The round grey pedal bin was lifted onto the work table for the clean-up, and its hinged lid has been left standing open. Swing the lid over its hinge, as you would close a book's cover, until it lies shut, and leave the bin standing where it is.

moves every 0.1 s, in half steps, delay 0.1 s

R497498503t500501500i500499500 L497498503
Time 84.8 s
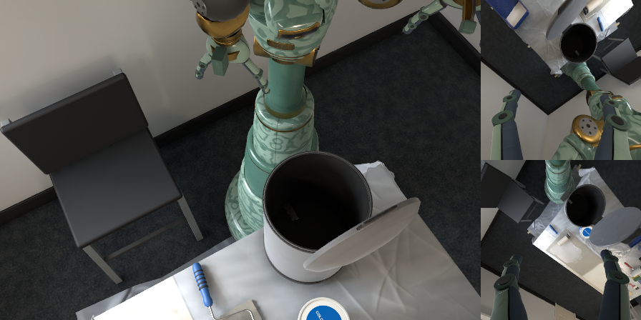C565 R491640345501600500596500471083t500451596i500549597e454610396 L563630354500600500404500528083t500550596i500451597e597606404

R509506498499504496500t500509500i500488500
R527516488498508491500t500512500
R546526478495514487500t500511499i500490499
R561536467492520480500t500508499i500490499
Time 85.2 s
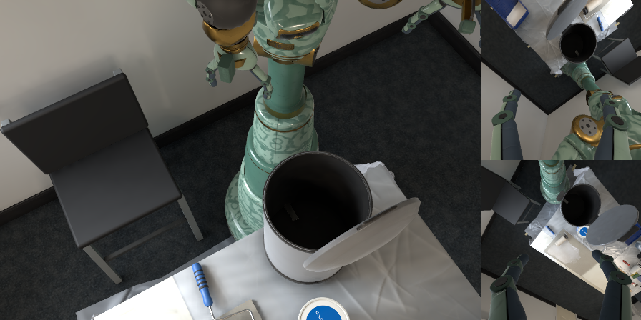C565 R497644342506600498594493465064t500462597i500537597e457612393 L563630354500600500404499528083t500550596i500451597e597606404

R568542462493524478500t500506500i500489500e529522470
R568544464493524478500t500505500i500495500e533522471
R567544466493524478500t500505500i500495500e531524472
R565544466493524476500t500504500i500499500e529528472
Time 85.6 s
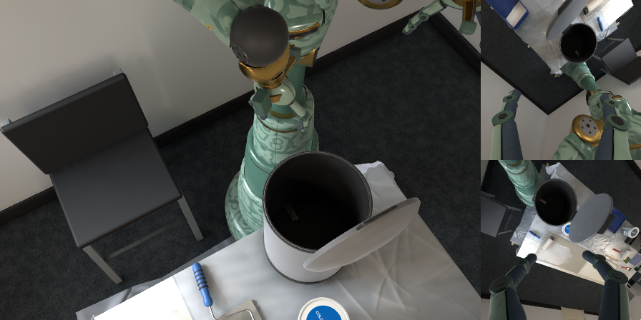C565 R513654333522597490583476450048t500469596i500529597e463616387 L563630354499600500404499528083t500550596i500451597e597606404

R563544467491524475500t500506500i500482497e529528474
R561544467491524475500t500501500i500499500e530528476
R560544469493524478500t500501500i500500501
R558544470493524478500i500507501
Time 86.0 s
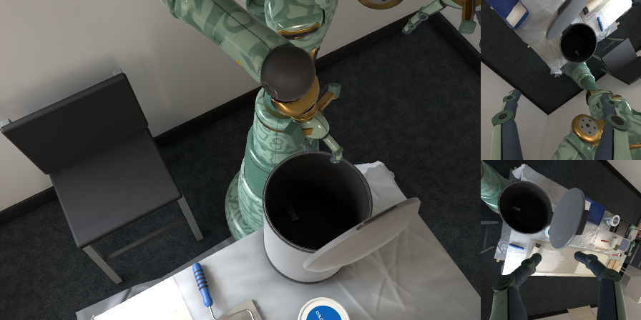C565 R525662326535592481569461439037t500473596i500521596e468621383 L563630354500600500404499528083t500550596i500451597e597606404

R556544472491522477500
R555542474491522477500
R548538476493522478500
R539532480494518482500
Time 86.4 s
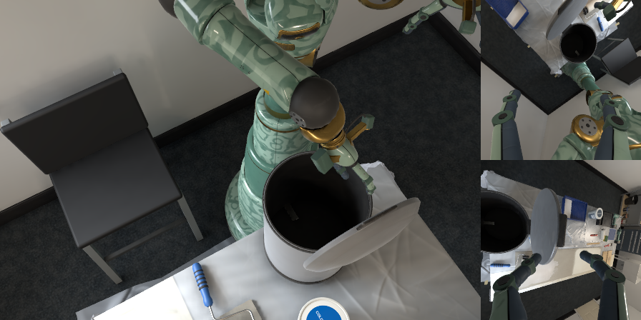C565 R538672318545584469550448431042t500473596i500526597e475627378 L563630354499600500404499528083t500550596i500451597e597606404

R527524488495514487500
R518516494498510491500
R509508498499506494500
R502502500
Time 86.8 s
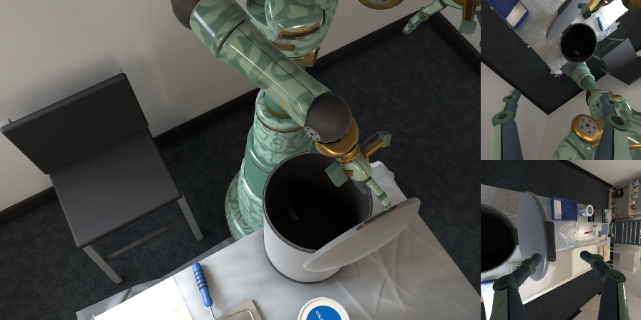C565 R544677315549579463539442428042t500473596i500526597e479632376 L563630354499600500404499528083t500550596i500451597e597606404

hold
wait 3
R497498505
R496498509
hold
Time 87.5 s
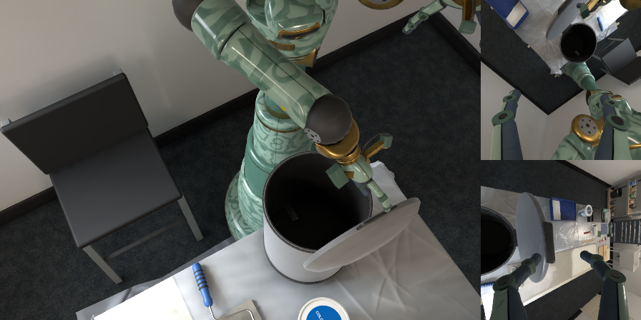C565 R544677315549578462538442428042t500473596i500526597e479632376 L563630354499600500404499528083t500550596i500451597e597606404

R497496505
hold
hold
R502510502t500504500i500496500
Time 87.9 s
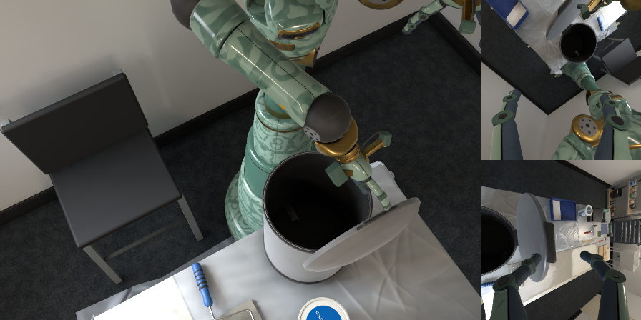C565 R544677315549578462538442428042t500473596i500526597e479632376 L563630354499600500404499528083t500550596i500451597e597606404

R506522499t500505500i500495500
R509530498t500505500i500495500
R509532498t500505500i500495500e510532490
R506532499t500505500i500495500e505536489
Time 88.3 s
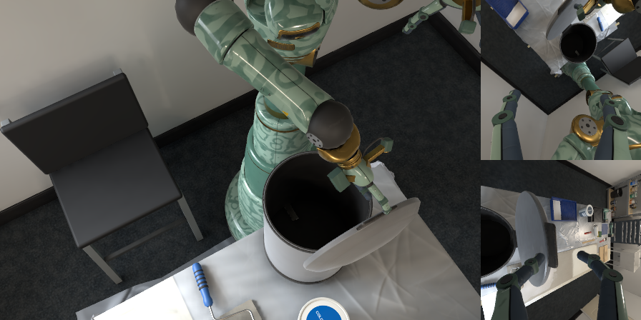C565 R546682314549578462538442428033t500478596i500522597e481637375 L563630354499600500404499528083t500550596i500451597e597606404

R503530503t500505500i500495500
R502526502t500505500i500494500
R499522504t500505500i500494500
R499516504t500505500i500494500
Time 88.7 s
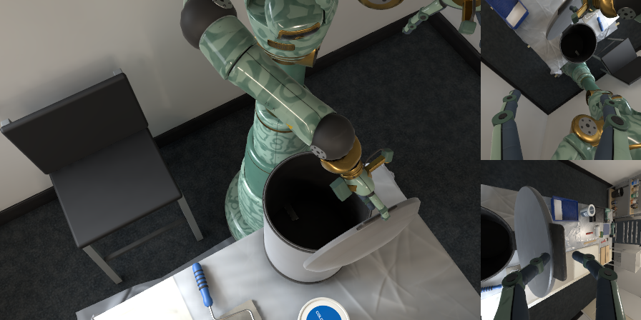C565 R547689313549578462538442428020t500485596i500516597e482641373 L563630354500600500404499528083t500550596i500451597e597606404

R499510504t500505500i500494500
R499504504t500505500i500500499
Rt500505500
Rt500502499i500492498
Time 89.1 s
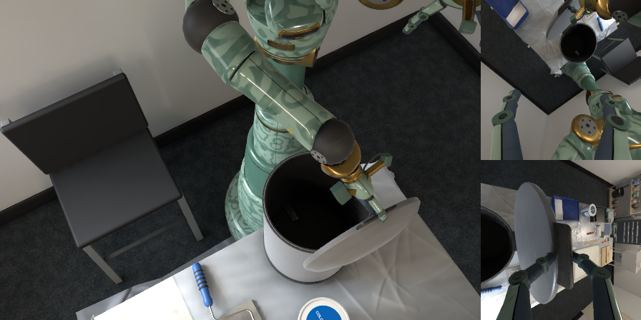C565 R547691313549578462538442428011t500490596i500512597e482642373 L563630354499600500404499528083t500550596i500451597e597606404

Rt500507496i500484494
R496498507t500510494i500479491
R490498518498500500500
R482496533495500497500
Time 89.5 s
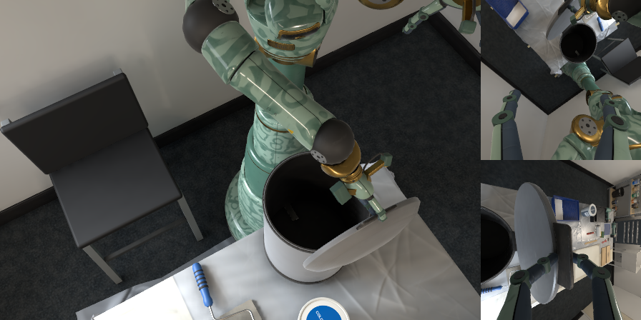C565 R547691313549578462538442428008t500492595i500510597e482642373 L563630354499600500404499528083t500550596i500451597e597606404

R474498550491498494500t500510495
R467500564492498492500t500509496i500484492
R461508579490498491500t500505498i500490496
R459516591488496489500t500504499i500492497e559396567
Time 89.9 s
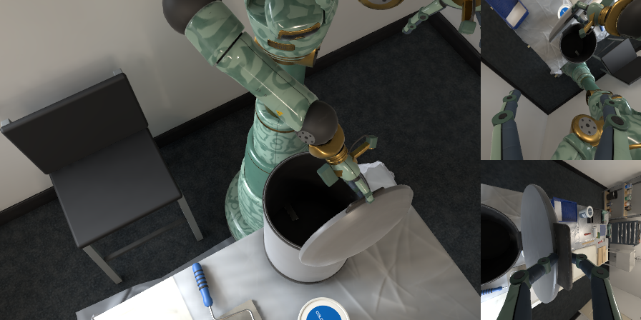C565 R541691324553573458535436432003t500494594i500508596e477625380 L563630354500600500404499528083t500550596i500451597e597606404

R454526596491494488500i500493497e580420565
R453532590488496489500t500502499i500492496e550462540
R454538584486496489500i500493497e501496504
R453546580486496489500t500504498e453524471
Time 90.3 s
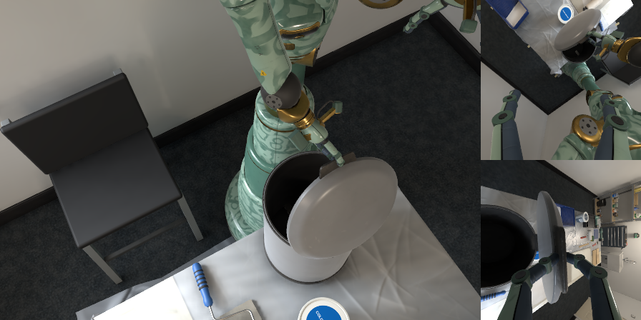C565 R532697344560565454532427439002t500493595i500506595e487614389 L563630355499600500404499528083t500550596i500451597e597606404

R456552576486496489500i500496498e418554447
R461558573486496489500i500495498e393586439
R464566570486496489500e377624444
R469572565486494491500e369654462
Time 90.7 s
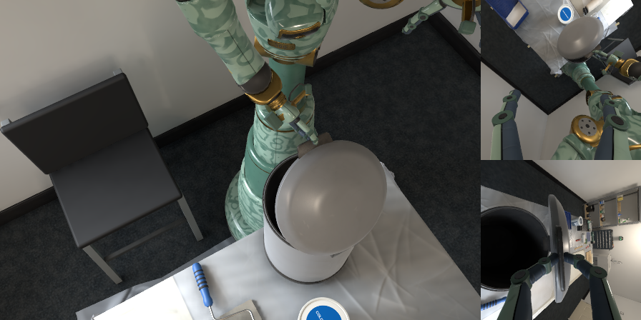C565 R524708357566556450527420446002t500493595i500506595e472625380 L563630354500600500404499528083t500550596i500451597e597606404

R473576557486494491500e377668491 L501498506
R474582552486494491500t500505498e397666520 Le501500496
R477588546486494491500e421654542
R482590541486494491500e438640558
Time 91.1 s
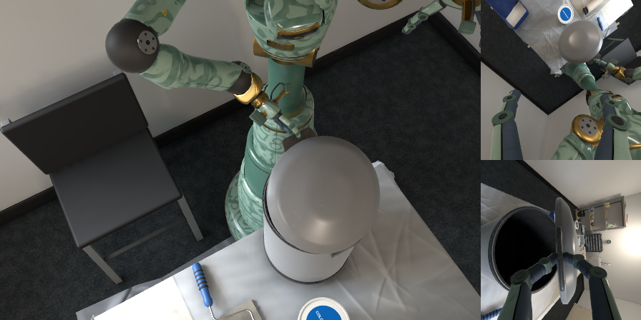C565 R517727370572545447522413457002t500493595i500506596e442668380 L563630354499600500404499528083t500550596i500451597e597607404

R487586532488496491500e454620566
R488580524490496491500t500505498i500493498e471598565
R492568517491496494500t500507497i500491497e486576554
R495558511493496494500t500508496i500489495e494558544
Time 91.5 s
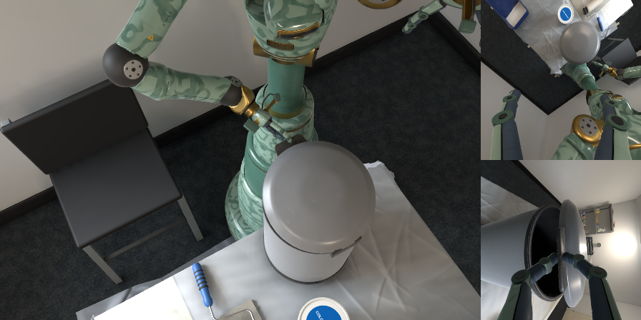C565 R515743375576536445518408465002t500493595i500506596e436686390 L563630355500600500404499528083t500550596i500451597e597606404

R498544508495498495500t500510495i500488494e498544534
R499532506497498497500t500511494i500486492e500532529
R499520504t500512493i500484491e501522521
R499512504498500498500e501514515
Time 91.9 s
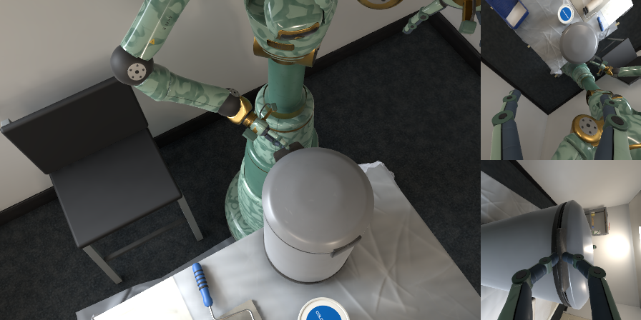C565 R514754376578531445516406470001t500494595i500506596e435698400 L563630354500600500404499528083t500550596i500451597e597606404

Rt500511494e501508506
Rt500509495i500481490
hold
Rt500507496i500479489
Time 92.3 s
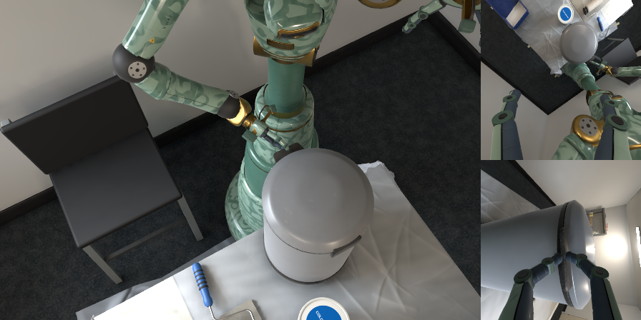C565 R514755376578529445515406471002t500497594i500509597e435699401 L563630355500600500404499528083t500550596i500451597e597607404

Rt500505497i500484493
R499502504t500502499i500494498
R498502508t500499500i500501500e494502509
R493498513t500496500i500502500e488504518
R487496520502500500500t500494500i500502499e483500523
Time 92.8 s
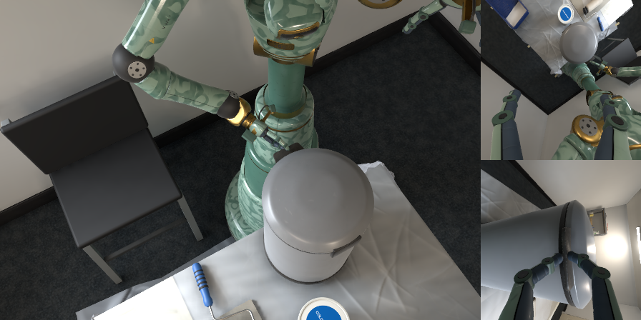C565 R514756377578530445515406471005t500497594i500513598e434700402 L563630354500600500404499528083t500550596i500451597e597607404

R478494534504500501500t500482502i500514499e471498538
R469488546503500503500t500480502i500517499e459496556
R461474555505500503500t500484502i500512500e446488574
R459458554507500504500e444474574
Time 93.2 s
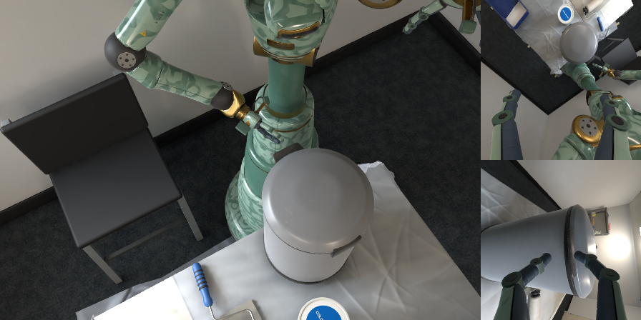C565 R509755384577532445516407468031t500481596i500523597e428700411 L563630354499600500404499528083t500550596i500451597e597606404

R471452537507500504500t500497500i500501500
R490454516505498503500
R499470504t500499500
R502488502
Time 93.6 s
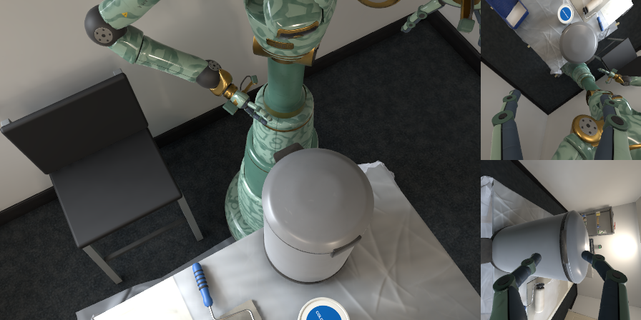C565 R503746391577537448519409464044t500473596i500528597e419694421 L562630355500600500404500528083t500550596i500451597e597607404

hold
hold
hold
hold
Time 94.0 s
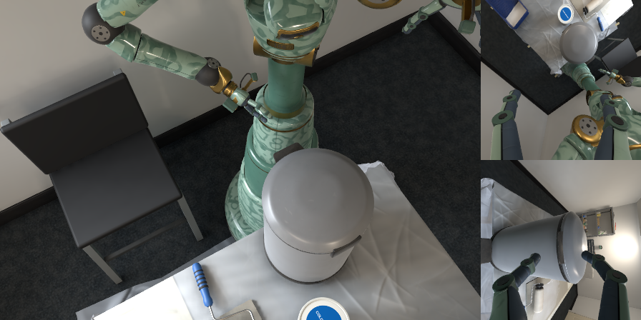C565 R503744391577537448520409464045t500472597i500528597e418693422 L563630355500600500404499528083t500550596i500451597e597607404

R502500500
R502500498
hold
hold
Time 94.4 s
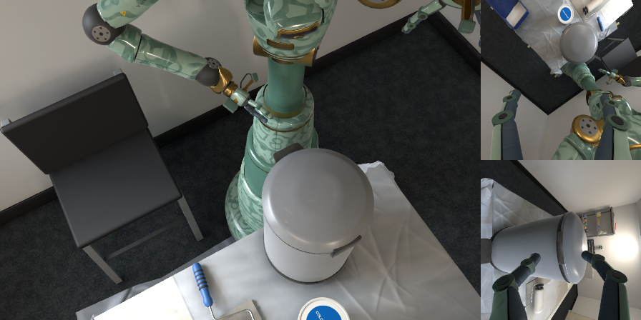C565 R503744391577537448519409463045t500472597i500528597e419693421 L563630355500600500404499528083t500550596i500451597e597607404

hold
hold
hold
hold
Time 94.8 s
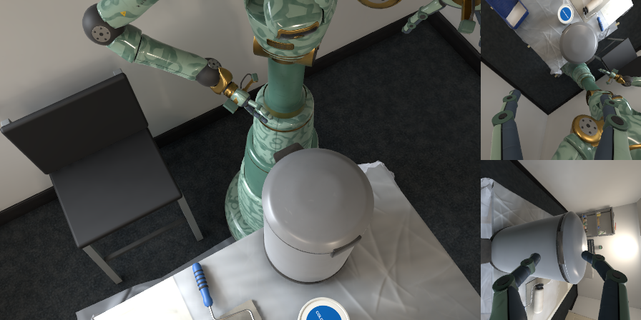C565 R503744391577537448520409463045t500472597i500528597e419693421 L563630355500600500404499528083t500550596i500451597e597607404

hold
hold
hold
hold
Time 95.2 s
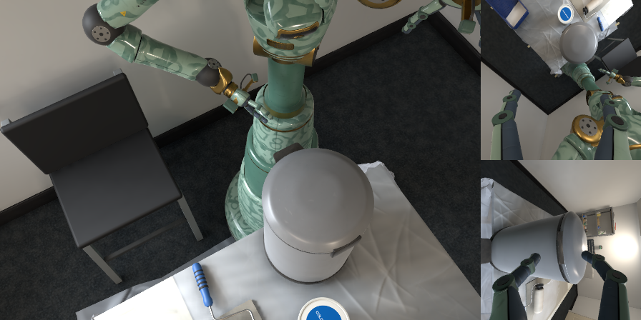C565 R503744391577537448520409463045t500472597i500528597e419693421 L563630355500600500404499528083t500550596i500451597e597607404

done
